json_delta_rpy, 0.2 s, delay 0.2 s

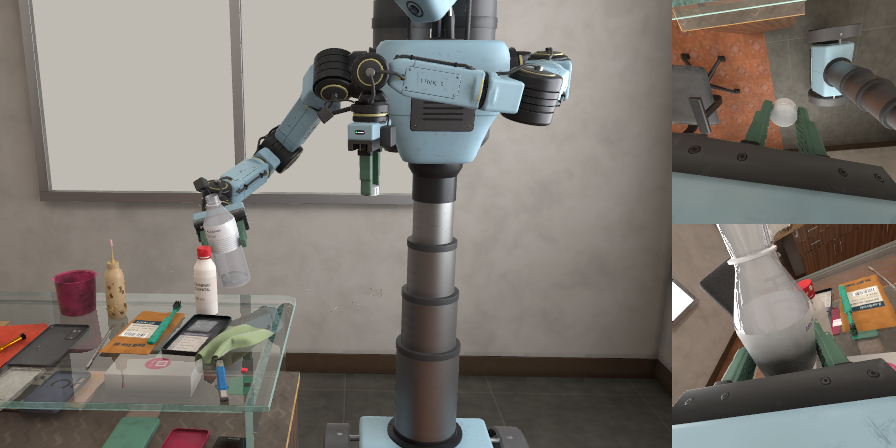R 274 -453 119, 93 27 -26, 21 -95 -22, 63. L 351 -161 258, 0 2 -100, -94 34 1, 31. Camera 1553 -185 493, -97 -3 -25, -3 100 0

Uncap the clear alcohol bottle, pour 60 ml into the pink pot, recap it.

{"right": {"position": {"x": 7.8, "y": 48.9, "z": 0.7}, "rotation": {"roll": -2.4, "pitch": -1.9, "yaw": 3.3}, "grip": 0.53}, "left": {"grip": 0.23}}
